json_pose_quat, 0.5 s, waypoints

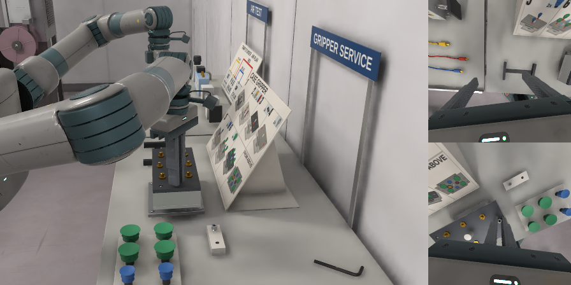R 532 -85 114, 0 0 -100, -50 -87 0, 11. L 467 400 162, -1 0 -100, 30 -95 0, 127. Base. Camera 571 -1010 584, 5 92 -38, 100 -5 1
{"right": {"position": [0.532, -0.085, 0.114], "rotation": [0.002, 0.966, -0.260, 0.002], "gripper": 0.011}, "left": {"position": [0.467, 0.400, 0.162], "rotation": [0.001, -0.989, -0.150, 0.002], "gripper": 0.127}, "base": [0.000, 0.000, 0.000]}

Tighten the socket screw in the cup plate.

{"right": {"rotation": [-0.001, 0.642, -0.766, 0.000], "gripper": 0.000}}
